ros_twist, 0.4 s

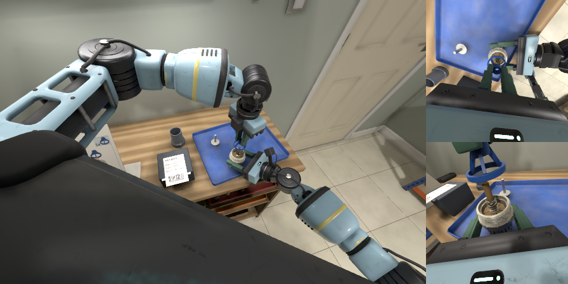R 496 87 48, 27 93 -25, 96 -27 0, 60. L 497 76 160, 0 2 -100, -57 -82 -1, 18. Base. Head 23 52. Camera 139 29 584, 57 24 -78, 39 -92 0

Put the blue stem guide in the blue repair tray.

right_twist: {linear: {x: 0.000, y: 0.000, z: 0.000}, angular: {x: 0.00, y: 0.00, z: 0.00}}
right_gripper: {position: 0.050}
left_twist: {linear: {x: 0.176, y: 0.093, z: -0.019}, angular: {x: 0.00, y: 0.00, z: 0.00}}
left_gripper: {position: 0.015}
cmd_vel: {linear: {x: 0.000, y: 0.000}, angular: {z: 0.000}}
head: {pan: 0.00, tilt: 0.00}
